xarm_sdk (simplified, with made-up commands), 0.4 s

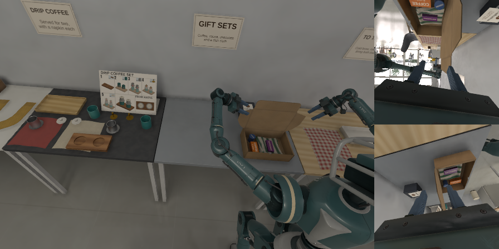R 618 -154 257, 0 55 -83, -100 0 0, 50. L 565 281 310, 4 -90 -44, 98 -4 17, 55. Base. Camera -259 616 1058, 66 0 -75, 7 -100 5
right.set_servo_cartesian([618.4, -153.9, 256.8, -179.7, 33.4, -89.7])
right.set_gripper_position(385)
left.set_servo_cartesian([564.8, 281.1, 310.2, 158.5, 61.8, 68.4])
left.set_gripper_position(422)
base.move(0.0, 0.0, 0.0)

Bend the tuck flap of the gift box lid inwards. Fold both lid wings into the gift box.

right.set_servo_cartesian([618.3, -153.8, 256.7, -179.6, 33.4, -89.5])
left.set_servo_cartesian([611.8, 250.7, 329.7, 178.2, 74.0, 101.8])
base.move(0.0, -0.1, 0.0)
